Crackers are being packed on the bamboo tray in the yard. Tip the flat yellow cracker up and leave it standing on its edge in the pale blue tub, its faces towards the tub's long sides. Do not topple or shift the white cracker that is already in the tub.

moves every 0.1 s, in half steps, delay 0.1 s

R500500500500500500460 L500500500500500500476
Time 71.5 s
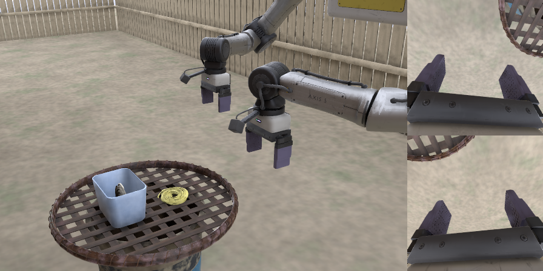C522 R505606573500600500452500588094e548561643 L532604471500600500452500588094e601562428

R486500489500496500460 L488502510500496500500
R465502473499490502460 L470504525499490502500
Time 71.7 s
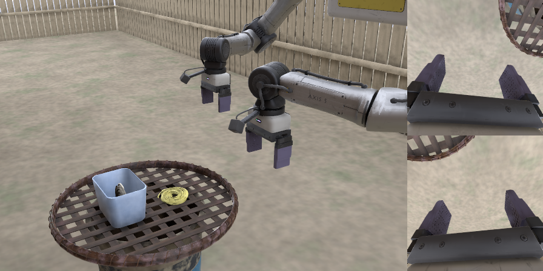C522 R505606573500600500452500588094e548561643 L532604471500600500452500588094e601562428

R439504455497486503500 L448504542497486503500
R419504443497484503460 L431506556497484505500
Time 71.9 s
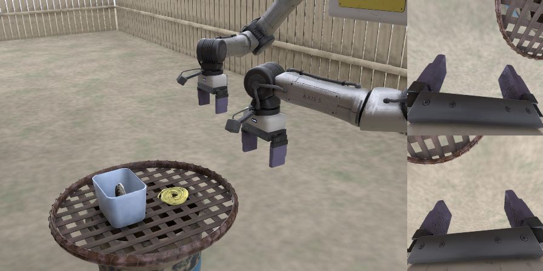C522 R501606570499600499448500585088e545562640 L528604474499600499448500585087e599562430

R408504435497484503460 L423508564497484505500
R407504433497484505464 L424510566497484503500
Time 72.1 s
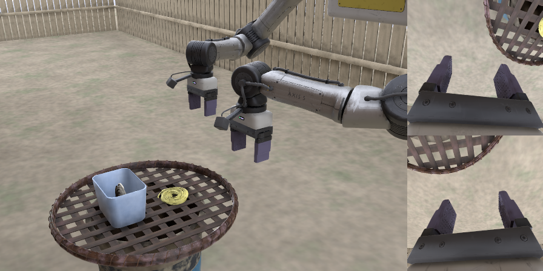C522 R492607563499600498443501582070e540564634 L520605481498600498443500582070e592563437

R411506432497484505500 L425508566497484503500
R411506432497484505500 L425508566497484505500
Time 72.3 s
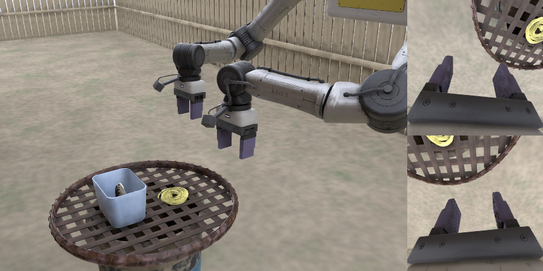C522 R482607556497600497438500579052e534565625 L512606487498600497438501579070e586563445

R409506433497484503500 L424508566497484505500
R409506433497484503500 L423508564497484505500e438466587
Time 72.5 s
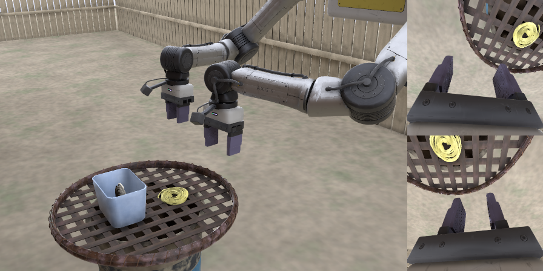C522 R473608549496600496434500575038e528565616 L505607494496600496434501575070e579561453

R418504441497484505500 L430508558497484505500e443462583
R433504451497486505500 L443506548497484505500
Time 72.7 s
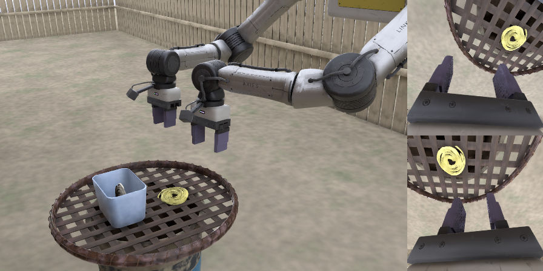C522 R464609542496600495430501571038e522564607 L497608501495600494430501571070e572558463

R459504468497490503500 L466504533499488502500
R485504486499494502500
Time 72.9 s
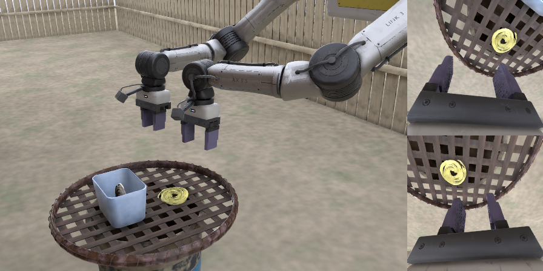C522 R457609537495600494426500567038e518562599 L491609505495600493426500567070e567554471

R499502498
L501502498
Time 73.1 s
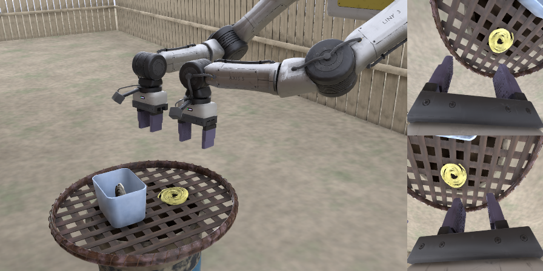C522 R456609536494600493425500566038e517561597 L490609506495600493425500566070e566553474

hold
L498500501
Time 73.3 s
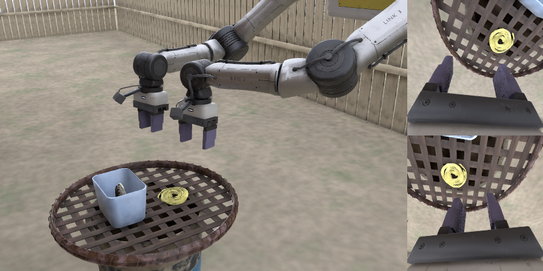C522 R457609536494600493425500566038e517561597 L490609506495600493425500566070e566553474

hold
R500502500
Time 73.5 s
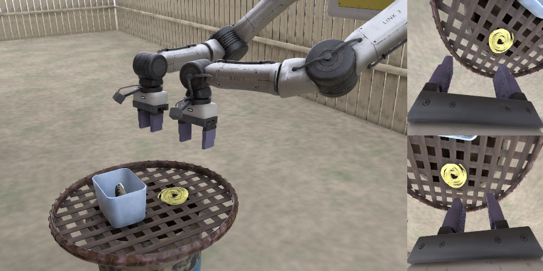C522 R456609536494600493425500566038e517561597 L490609506494600493425500566070e566553474

R500508500e500508500 L502508499e499508498
R500518500e500520500 L500518500e499520498
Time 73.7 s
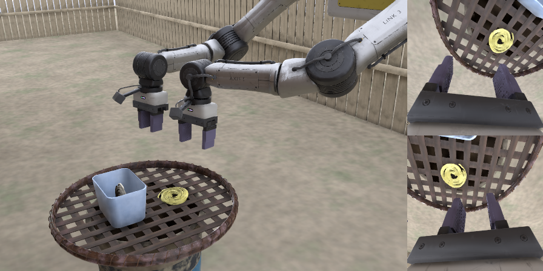C522 R456609536494600493425500566038e517561597 L490609506494600493425500566070e566553474

R500530500e500532500 L500530500e499532498
R500540500e500540500 L500540500e500540500
